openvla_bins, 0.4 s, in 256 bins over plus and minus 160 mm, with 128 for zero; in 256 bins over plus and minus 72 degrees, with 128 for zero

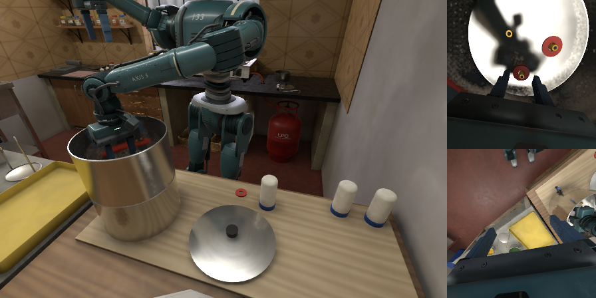R -395 -359 709, 2 85 53, 74 34 -57, 110. L -285 30 637, 2 85 53, -70 39 -60, 46. Base. Camera 542, -2 -85 -53

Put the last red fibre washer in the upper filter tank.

128 128 128 128 128 128 255 151 64 90 129 133 131 106 128 128 128
